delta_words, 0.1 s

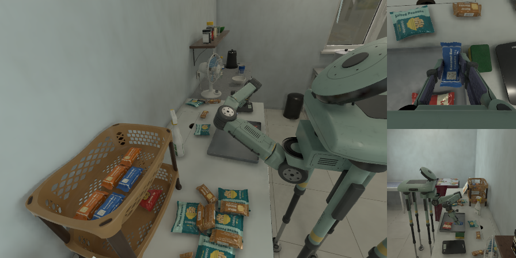R 216 617 1090, -48 84 26, 40 -6 91, 33. Base. Camera 1627, -4 56 83, 100 7 0

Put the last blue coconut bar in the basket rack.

R up 3 tipaway 0 close 1 B500500500
